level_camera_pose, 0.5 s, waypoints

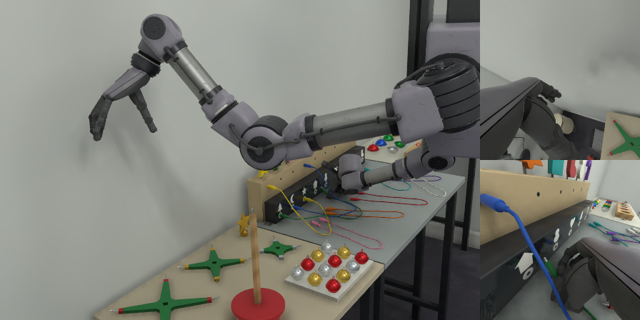R 283 808 1792, -42 89 17, 41 2 91, 0, tips 18 35 107, 21 53 109, 5 43 65, -11 40 58, -27 39 53. L -270 308 1096, 2 99 -10, 98 0 19, 96, tips 15 12 123, 26 -105 124, 5 -106 125, -16 -106 122, -40 -102 103. Base. Camera 806, -2 34 94, 100 6 0
R571702698458589517541502591000t500500500i500500500m500500500r500500500l500500500 L433577524502599490598500519096t500500500i500500500m500500500r500500500l500500500 B500500500

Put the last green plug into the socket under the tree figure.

R574702696458589517541502591000t499505499i500493497m500501498r500503498l500501498 L433577524502599490598499518096
